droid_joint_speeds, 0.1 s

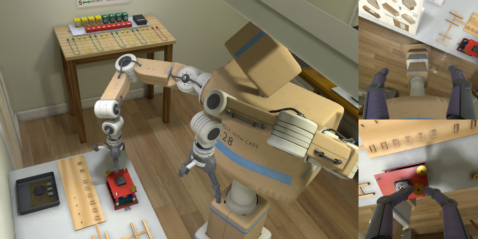R joints 35 81 -60 110 -69 -15 -118, 243 -482 944, 0 0 -100, -61 -79 0, 19, tips 0 -17 145, 0 18 146. L joints 129 -12 -95 91 -75 38 -74, 284 -21 1233, 0 0 -100, 0 -100 0, 126, tips 0 75 146, 0 -74 147. Torso joints 661. Base. Camera 915 410 2095, -60 -50 -62, -67 74 5

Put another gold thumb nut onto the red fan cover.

[0.64, -0.67, -0.31, -0.20, -0.46, -0.14, -0.95, 0.97, 0.000, 0.000, 0.000, 0.000, 0.000, 0.000, 0.00, 0.00, 0.00, 0.01, 0.00, -0.01, 0.01, 0.00, 0.000, 0.000, 0.000, 0.000, 0.000, 0.000, 0.002, 0.000, 0.000, 0.00]
